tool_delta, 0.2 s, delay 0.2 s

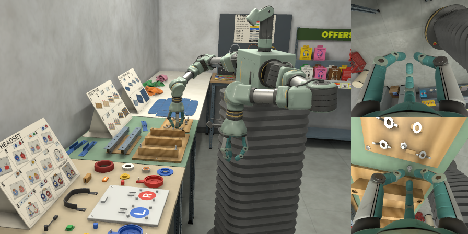R 14 660 2010, 0 100 0, 91 0 -40, 23, tips 0 -20 147, 17 10 147, -17 10 147. L 217 514 1203, 0 100 0, -20 0 98, 21, tips 0 19 146, 16 -9 147, -16 -9 147. Base. Camera 702, 0 29 96, 100 -1 0

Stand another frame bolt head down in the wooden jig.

R501500528500500500499t500502500i498499500m502499500 L500500500500500500501t500500501i500500500m500500500 B500500500
